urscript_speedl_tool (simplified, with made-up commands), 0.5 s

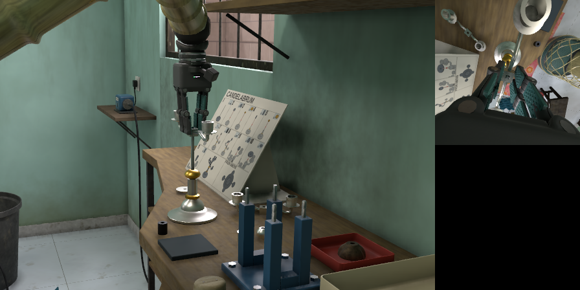R -57 210 1267, 1 100 0, -92 1 -40, 22. Camera 1259, 0 20 98, 100 -1 0

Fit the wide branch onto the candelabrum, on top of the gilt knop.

speedl(in_tool([0.000, 0.000, 0.082, 0.00, 0.00, 0.00]), a=5)
rq_move(219)
